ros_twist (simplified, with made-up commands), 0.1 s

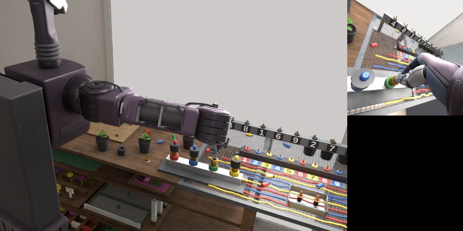R 456 -363 131, 0 0 -100, 93 -38 0, 2, tips 13 29 105, 13 51 106, 5 37 55, -9 35 48, -18 35 44. Base. Camera -483 -734 773, 77 46 -45, 53 -84 5

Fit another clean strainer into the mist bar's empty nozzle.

twist: {linear: {x: 0.007, y: -0.001, z: -0.025}, angular: {x: 0.00, y: 0.00, z: 0.00}}
gripper: {position: 0.000}
thumb: {thumb_x: 0.000, thumb_y: 0.000, thumb_z: 0.000}
index: {index_x: 0.000, index_y: 0.000, index_z: 0.000}
middle: {middle_x: 0.000, middle_y: 0.000, middle_z: 0.000}
ring: {ring_x: 0.000, ring_y: 0.000, ring_z: 0.000}
little: {little_x: 0.000, little_y: 0.000, little_z: 0.000}
cmd_vel: {linear: {x: 0.000, y: 0.000}, angular: {z: 0.00}}
